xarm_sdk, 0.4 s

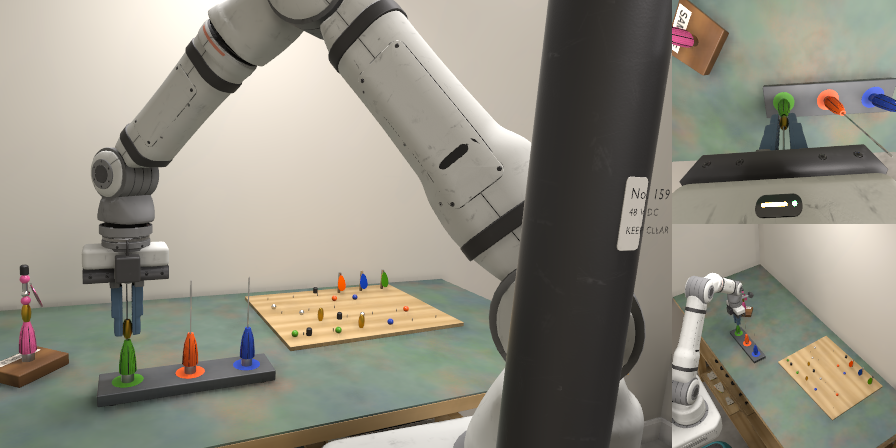R 478 381 106, 0 0 -100, 9 -100 0, 12. Base. Camera -245 342 376, 92 -36 -15, -35 -93 6
arm.set_servo_cartesian([477.6, 380.7, 106.0, -180.0, 0.0, 4.9])
arm.set_gripper_position(96)
base.move(0.0, 0.0, 0.0)

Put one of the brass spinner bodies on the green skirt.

arm.set_servo_cartesian([477.9, 381.3, 103.3, -180.0, 0.0, 4.9])
arm.set_gripper_position(0)
base.move(0.2, 0.0, 0.0)
